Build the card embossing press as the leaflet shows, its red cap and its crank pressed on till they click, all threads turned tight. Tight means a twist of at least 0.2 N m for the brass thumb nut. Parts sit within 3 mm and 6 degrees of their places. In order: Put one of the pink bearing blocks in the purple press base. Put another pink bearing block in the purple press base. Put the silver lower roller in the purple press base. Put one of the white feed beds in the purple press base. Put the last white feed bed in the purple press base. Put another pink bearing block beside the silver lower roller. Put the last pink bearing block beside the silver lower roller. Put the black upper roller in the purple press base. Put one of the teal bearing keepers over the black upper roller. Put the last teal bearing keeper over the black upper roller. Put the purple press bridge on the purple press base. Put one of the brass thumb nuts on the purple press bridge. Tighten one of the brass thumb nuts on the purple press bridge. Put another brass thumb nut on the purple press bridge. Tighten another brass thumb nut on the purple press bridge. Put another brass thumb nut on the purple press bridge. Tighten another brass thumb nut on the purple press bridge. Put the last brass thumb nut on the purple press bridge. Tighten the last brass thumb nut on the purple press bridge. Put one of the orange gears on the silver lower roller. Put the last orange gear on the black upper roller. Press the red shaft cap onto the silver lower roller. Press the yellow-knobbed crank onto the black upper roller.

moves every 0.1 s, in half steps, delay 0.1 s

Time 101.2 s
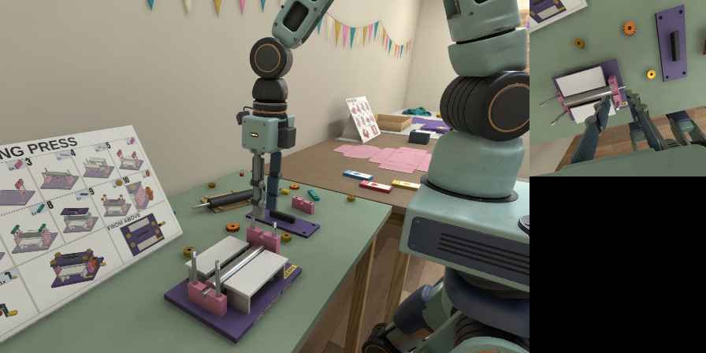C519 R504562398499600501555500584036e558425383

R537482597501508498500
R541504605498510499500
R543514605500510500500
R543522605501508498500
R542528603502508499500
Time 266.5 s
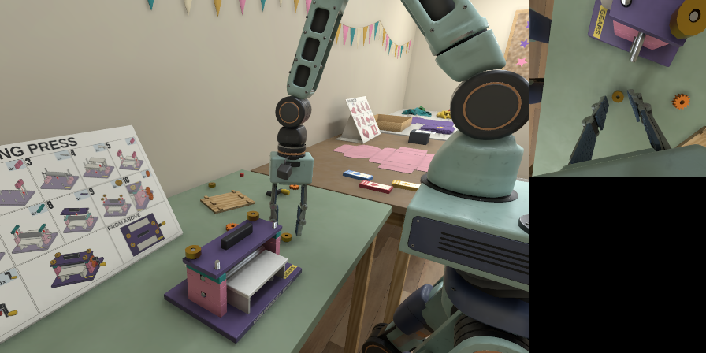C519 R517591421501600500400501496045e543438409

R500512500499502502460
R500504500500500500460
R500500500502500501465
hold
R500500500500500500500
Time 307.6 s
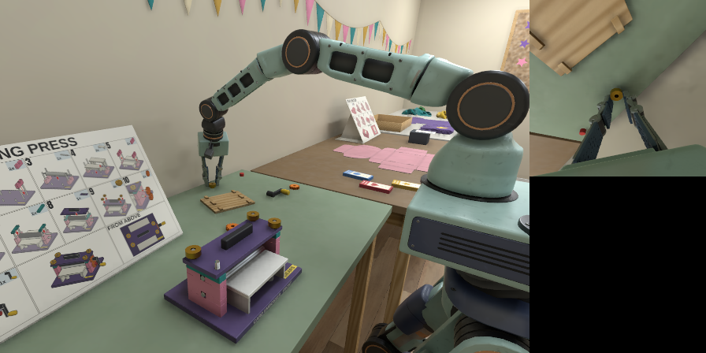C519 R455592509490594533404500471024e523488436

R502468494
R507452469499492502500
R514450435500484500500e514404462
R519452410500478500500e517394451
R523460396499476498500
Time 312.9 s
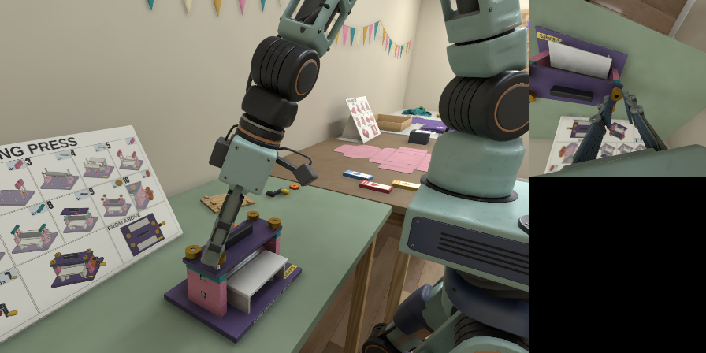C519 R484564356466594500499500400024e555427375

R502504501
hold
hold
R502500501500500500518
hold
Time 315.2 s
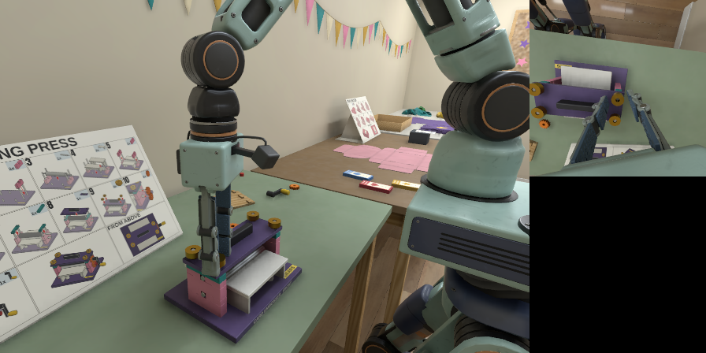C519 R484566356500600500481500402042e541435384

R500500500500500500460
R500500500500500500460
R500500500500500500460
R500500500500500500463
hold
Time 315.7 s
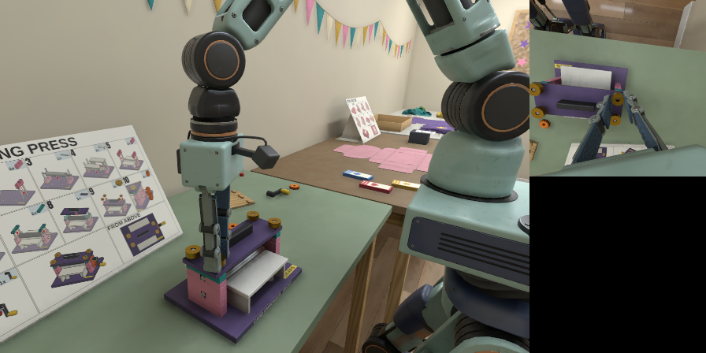C519 R484566356500600500481500402026e541435384

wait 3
R500502500
R500504500
hold
hold
R500504500500546500500
R500504500500592500500
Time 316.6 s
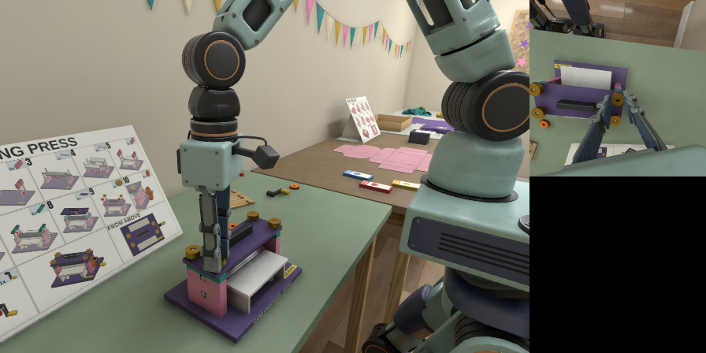C519 R484566356500600500478500402025e541435384

R500504500500612500500
R500504500498612499500
R500504500498614499500e505498464
R501504498501612498500
R501504498501612498500
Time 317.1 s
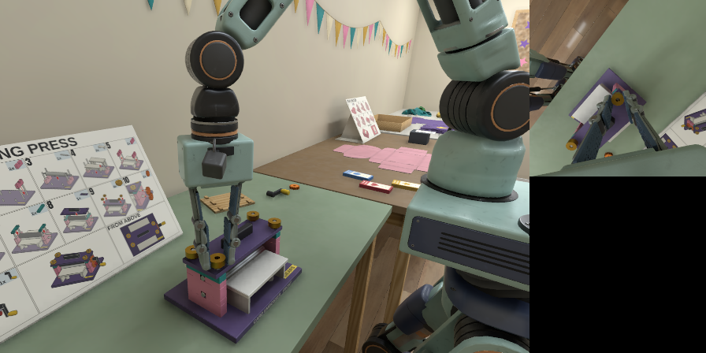C519 R484566356500600500405500468025e543433376

R501504498500612500500
R499504498498614499500
R499504498498614499500
R499504498498614499500
R499506498499612498500e507506462
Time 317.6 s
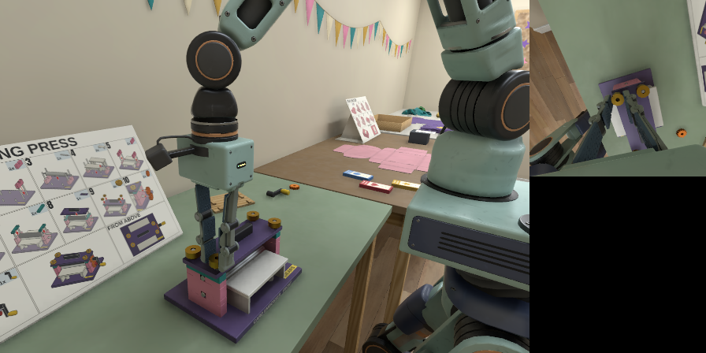C519 R485566356500600500424500565025e545433369

R499506498499614498500
R499506498500614500500
R499506498500612500500
R499506498498612499500
R499506498499614498500
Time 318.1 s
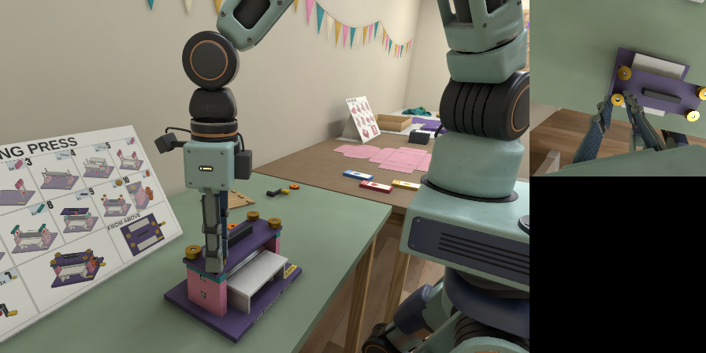C519 R484566356500600500518500598025e548434360

R499506498501612498500
R501506498500614500500e507510458
R501506498500612500500
R501506498500614500500
R501506498501612498500
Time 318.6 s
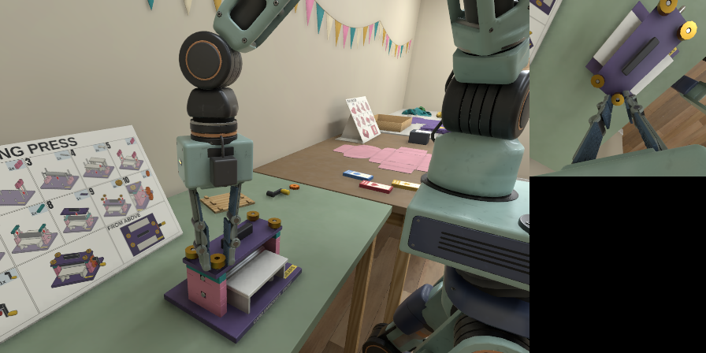C519 R484566356500600500594500535025e549436351

R501506498501612498500
R501506498501614498500e508522454
R501506498498614499500
R501506498501614498500
R501506496501614498500
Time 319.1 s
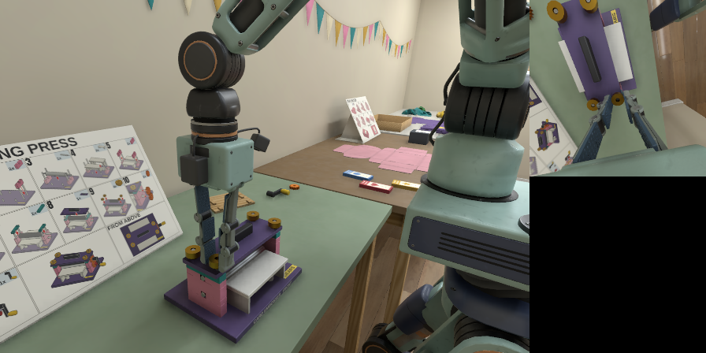C519 R484566356500600500578500437025e552441341

R501508496501612498500e506530454
R501508498499614498500e506534454
R501508496499606498500
R501508496500566500500
R501508496500524500500
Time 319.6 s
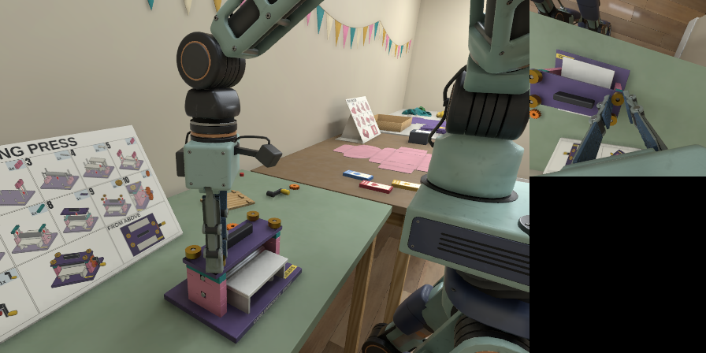C519 R484566356500600500491500400025e554448330

hold
hold
R501506496500486500512
R501506496500464500500
R501504498498432499500
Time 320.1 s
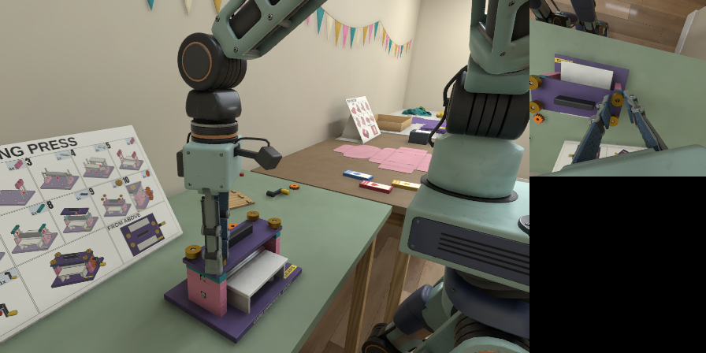C519 R485567356500600500494500400031e554448329

R499500502500406500500
R499498502499392502500
R500498500499390502500
R500498500500392500500e492480533
R498500499500390500500
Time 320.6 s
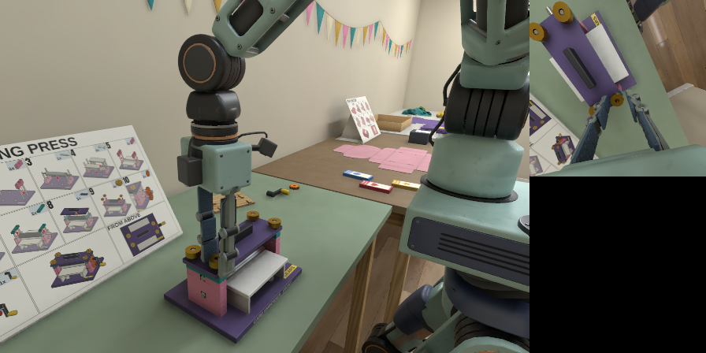C519 R485567356500600500574500433037e552442338

R498500499499388502500
R499498502499390502500
R502498501500390500500
R500500500500390500500
R500500500499388502500
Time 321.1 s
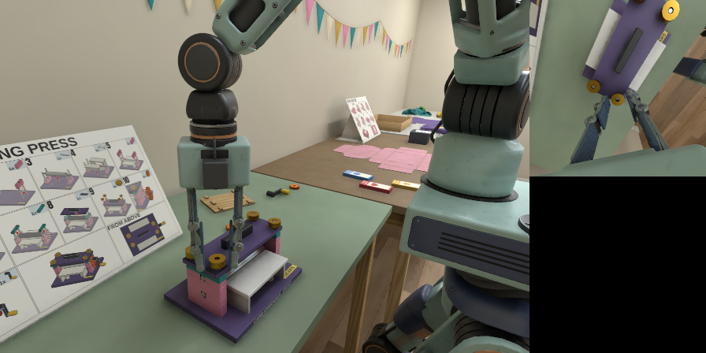C519 R484567356500600500595500530037e550437348

R500498500499390502500e495490530
R500498500499388502500
R500500500502390501500
R499500502502390501500
R500498500500390500500
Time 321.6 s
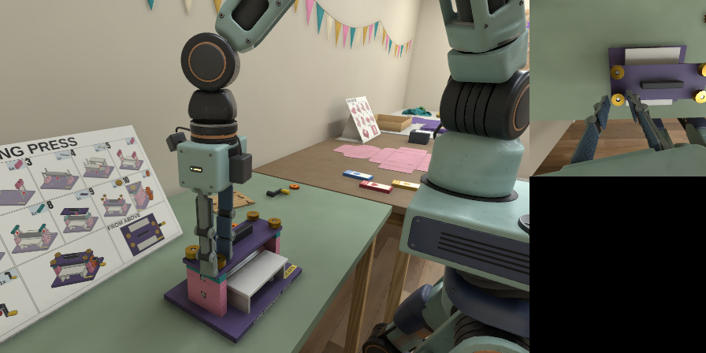C519 R484567356500600500523500597037e548435357

R500498500500390500500
R500500500500390500500
R500500500500390500500
R500500500500390500500e496498526
R499500502499390502500
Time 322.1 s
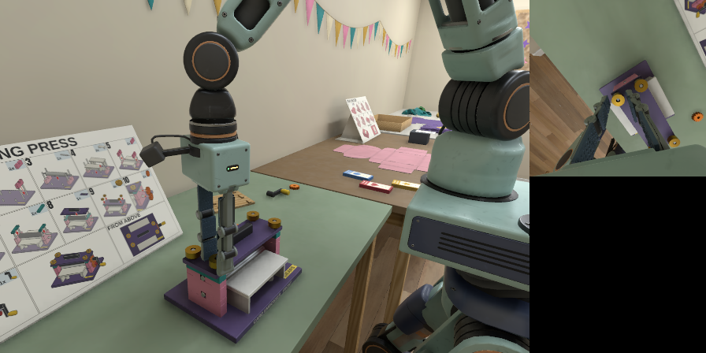C519 R484566356500600500429500570037e546434366

R500500500500388500500
R501498502500388500500
R500500500500388500500
R500500500500390500500
R500500500500398500463e495500522
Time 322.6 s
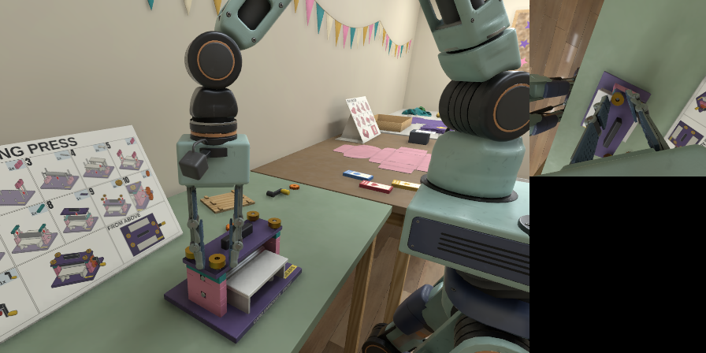C519 R484566356500600500403500474037e544434374

R500498500499442502500
R500500500499494502500
R500500500500548500500
R498500499500586500500
R500502500500600500500
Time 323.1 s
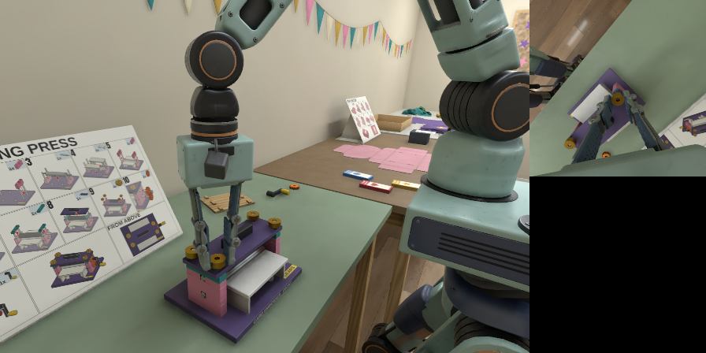C519 R484566356500600500407500462026e544434376

R500502500500606500500
R500502500499604498500
R500502500498606499500
R500502500500604500500
R500502500501604498500e506504466
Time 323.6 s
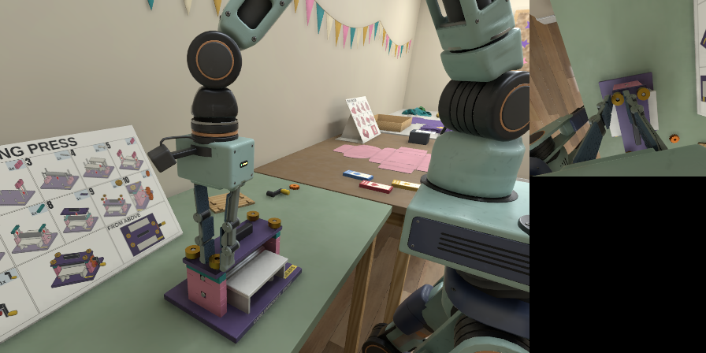C519 R484566356499600500417500556025e545433370

R500502500499604498500
R500502500499606498500
R500502500498604499500
R500502500500604500500
R500502500500604500500e507506464
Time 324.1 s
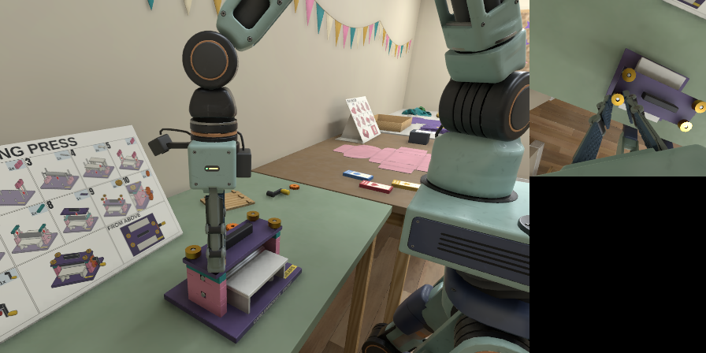C519 R484566356500600500508500600025e548434360

R500502500498604499500
R500502500498604499500
R500502500499604498500
R500502500501604498500
R500502500500606500500e508512459
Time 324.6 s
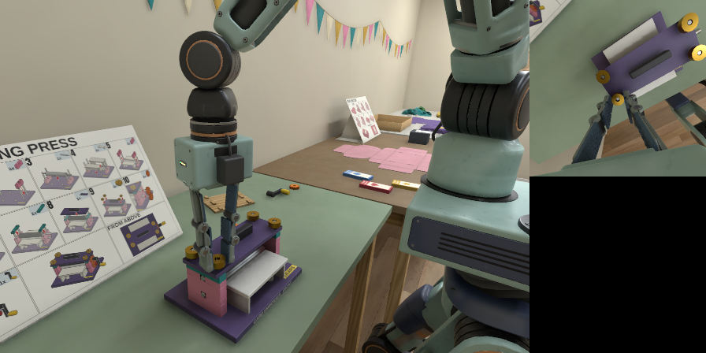C519 R484566356500600500582500558025e549436354

R500502500501604498500
R500502500501604498500
R500502500501604498500
R500502500501606498500
R500504500501604498500
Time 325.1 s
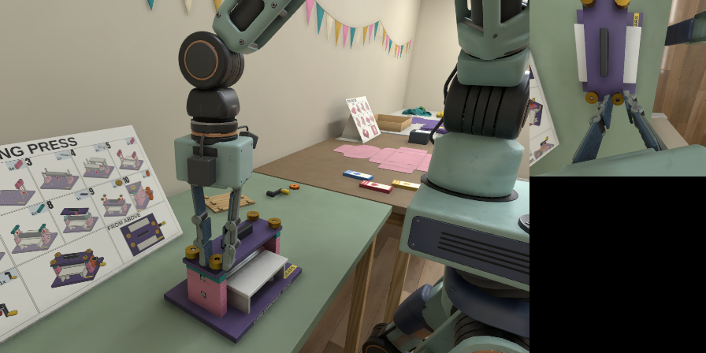C519 R484566356500600500590500456025e551440342

R500504500501606498500e507526458
R500504500501604498500
R500504500501604498500
R500504500501602498500
R500504500499596498500
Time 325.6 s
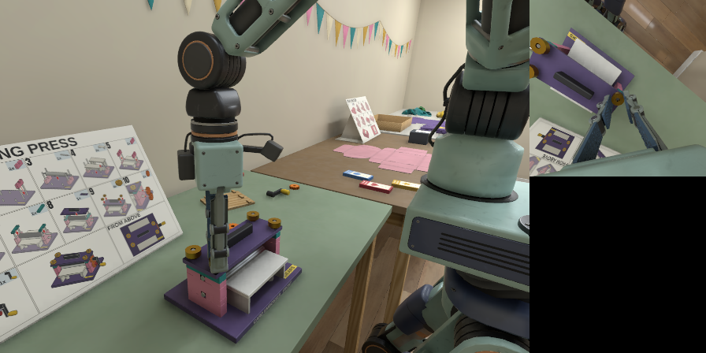C519 R484566356500600500523500403025e553445334

R500504500500560500500
R500504500500520500500
Re498506493
hold
hold
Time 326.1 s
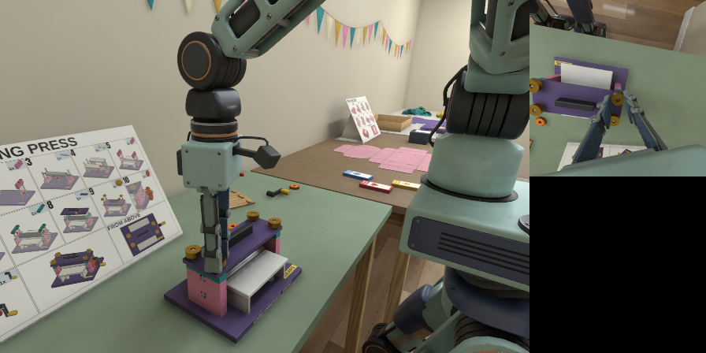C519 R484566356500600500486500401025e554448329

R500504500500484500511
R500504500500464500500
R500502500500432500500
R499498502500402500500
R500498500500390500500
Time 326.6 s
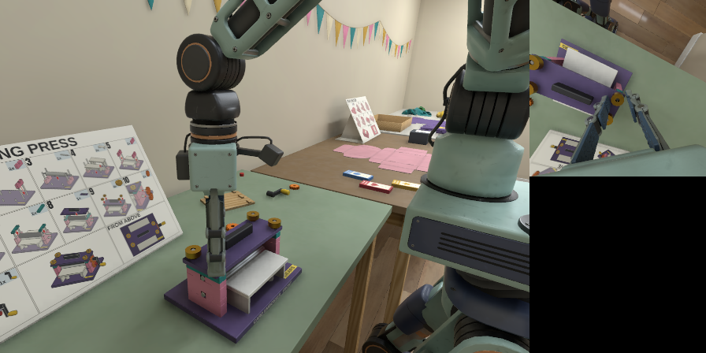C519 R484566356500600500522500403036e553446331

R500500500499388502500
R500500500499390502500
R500498500499390502500e493482536
R500498500499390502500
R500500500500388500500
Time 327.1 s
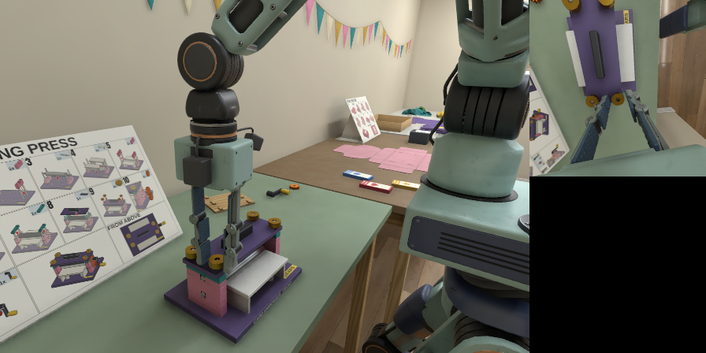C519 R484566356500600500595500470036e551440342

R500500500500386500500
R500500500499386502500
R500498500499388502500
R500498500500390500500
R498500499502390501500
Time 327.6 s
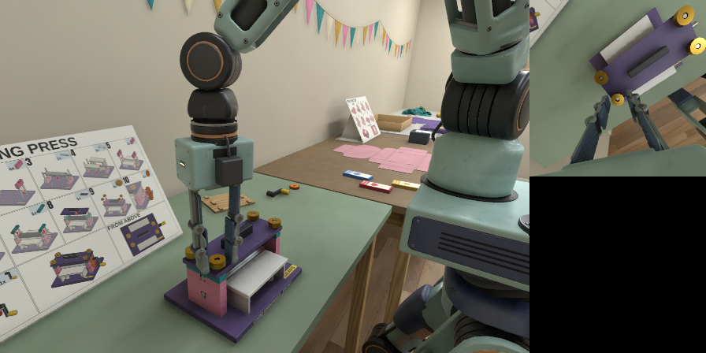C519 R484566356500600500573500568036e549436353

R500500500499390502500e494494527
R502500501499390502500
R502500501500388500500
R500500500500390500500
R498500499500390500500
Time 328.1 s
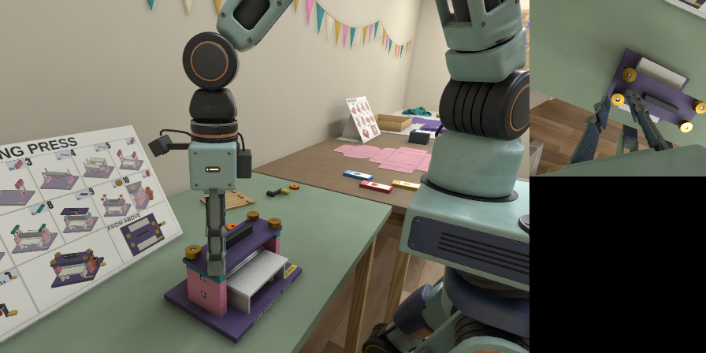C519 R484566356500600500479500598036e547434361

R500500500502390501500
R500500500499388502500
R500500500499388502500
R500498500500398500464
R500500500500440500500
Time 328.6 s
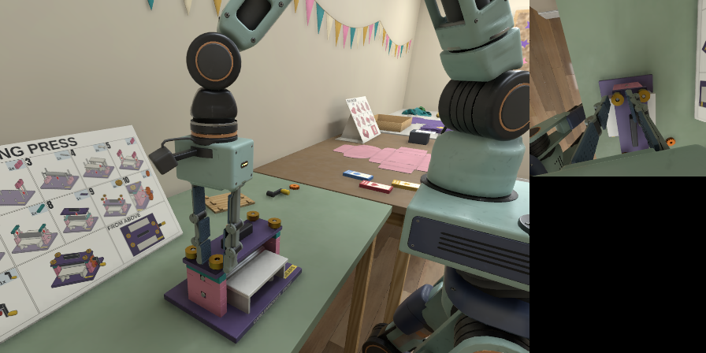C519 R484566356500600500405500532036e545433370

R500500500500494500500e502500494
R502500501500548500500
R500500500500586500500
R500500500500600500500
R500500500501604498500
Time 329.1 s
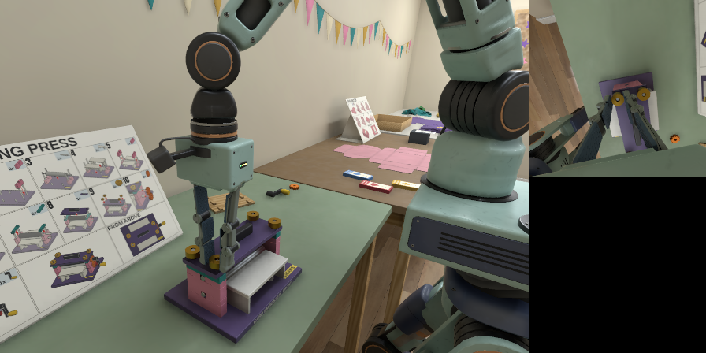C519 R484566356500600500417500556025e545433369

R500500500501604498500
R500500500500606500500
R500500500498602499500e508504467
R500500500498604499500
R500502500500606500500
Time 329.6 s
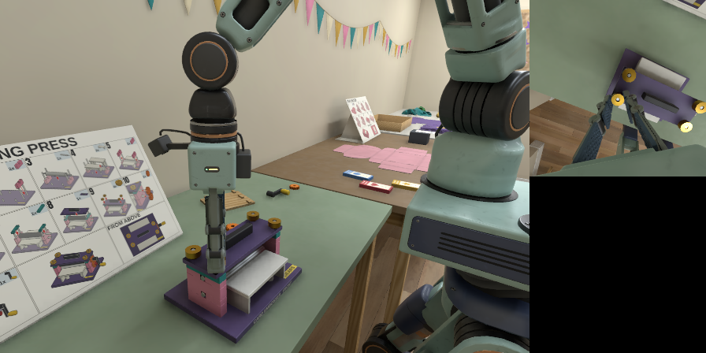C519 R484566356500600500499500600025e547434361

R500502500500606500500
R500502500498602499500
R500502500499602498500
R501502498501602498500
R501502498501604498500e510514461
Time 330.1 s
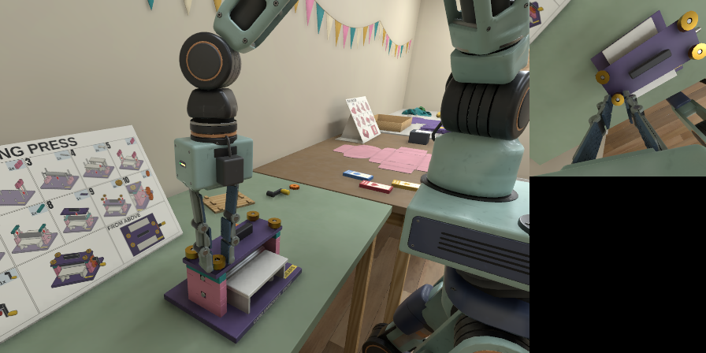C519 R484566356500600500582500557025e549436353

R501502498501604498500
R501502498501602498500
R500502500501602498500
R500502500501604498500
R500502500501604498500e505522457
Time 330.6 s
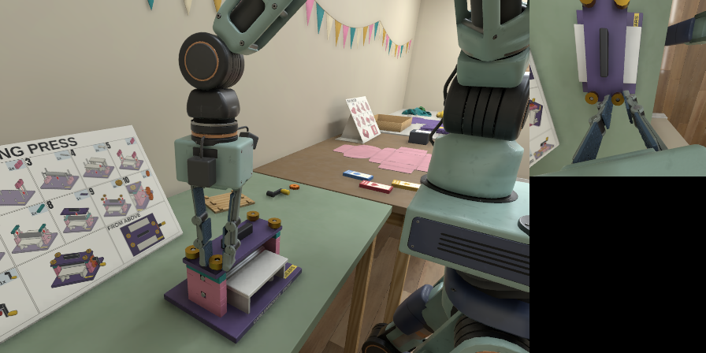C519 R484566356500600500593500464025e551439344

R500502500501604498500
R498504499501606498500
R500504500499602498500
R500504500500602500500
R500504500500598500500e505528462
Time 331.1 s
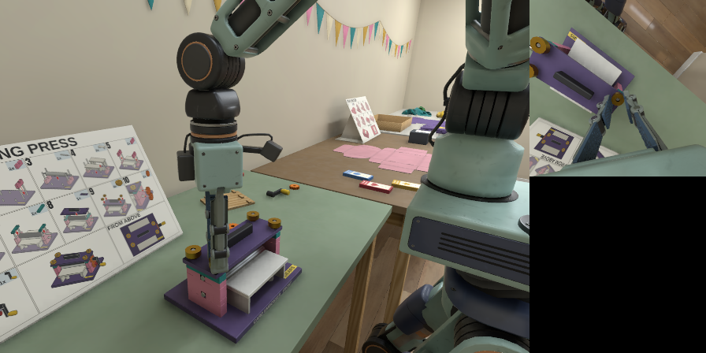C519 R484566356500600500524500403025e553445334

R498504499500562500500
R498504499500520500500
hold
R498504499500500500500
hold
hold
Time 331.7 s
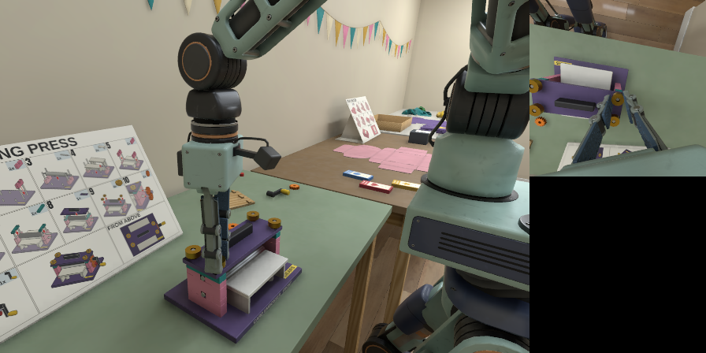C519 R484566356500600500486500401025e554448328

R498504499500482500511
R498504499500462500500
R500504500500430500500
R501500502500402500500
R501498502499390502500
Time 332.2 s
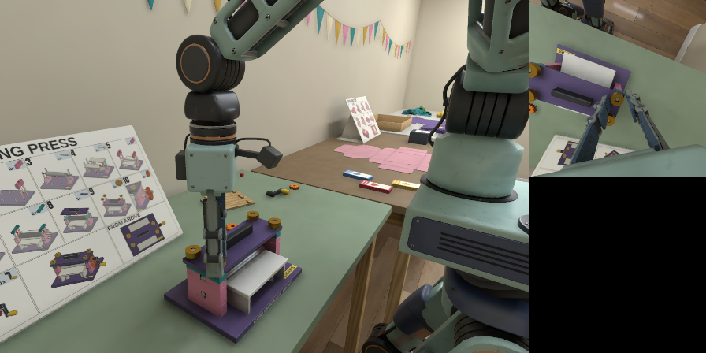C519 R484567356500600500513500401036e553447331

R498498499499390502500e495478536
R500498500499388502500
R500500500500390500500
R500500500500388500500
R500500500499390502500
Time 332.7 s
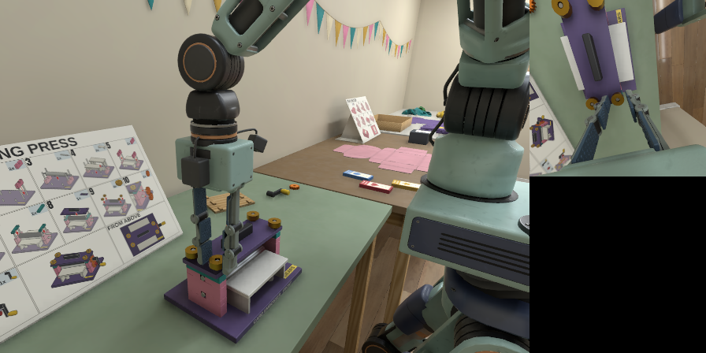C519 R484567356500600500592500461037e551440342

R500498500499388502500
R500498500499390502500
R498500499499390502500
R500500500502390501500e494492527
R500500500502390501500
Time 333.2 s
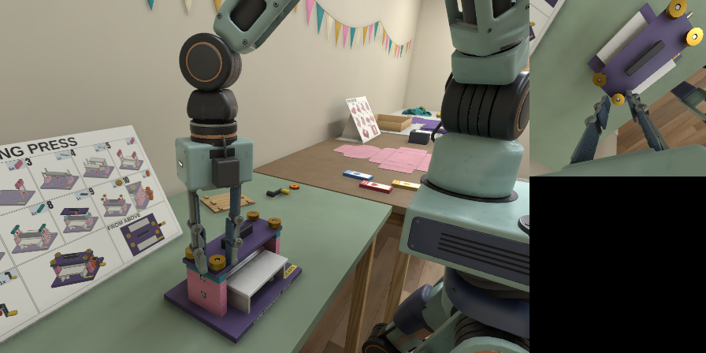C519 R484567356500600500580500560036e549436353

R502500499500390500500
R501500502500390500500
R499498502499388502500
R498500499500390500500
R500500500500390500500e492498525
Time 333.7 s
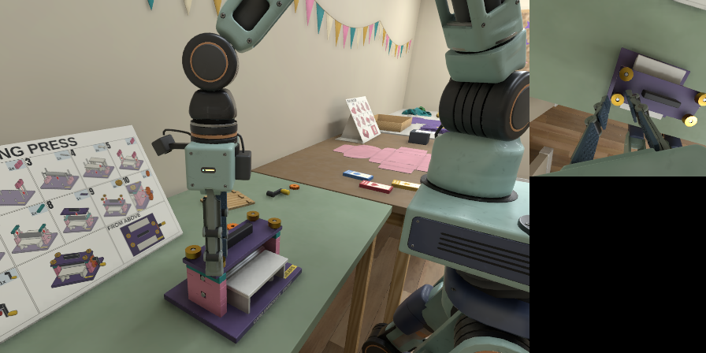C519 R484567356500600500489500599037e547434362

R500500500500388500500
R502500501500390500500
R500500500499388502500
R500500500499398502463
R500500500500440500500
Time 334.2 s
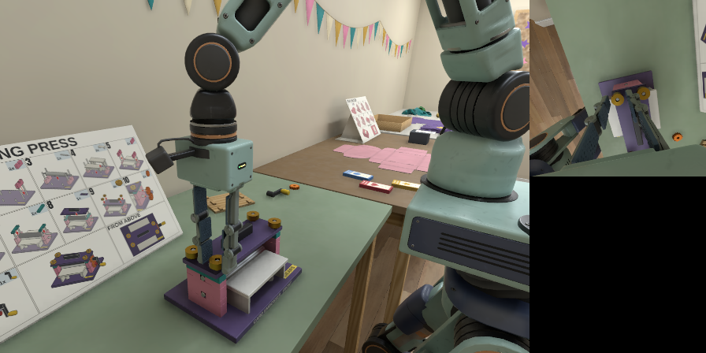C519 R484567356500600500409500542037e545434370

R498500499500494500500
R499500498500548500500
R498500499500586500500
R498500499500602500500e508500467
R498500499500606500500
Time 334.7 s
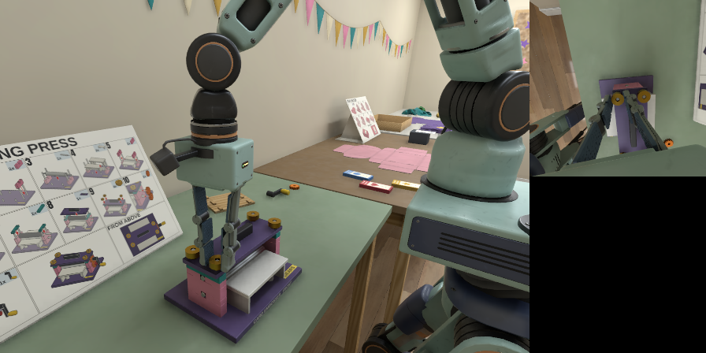C519 R485567356500600500412500547026e545434369

R498500499500604500500
R498500499498606499500
R498500499498604499500
R498500499499604498500
R498500499498604499500e507508464
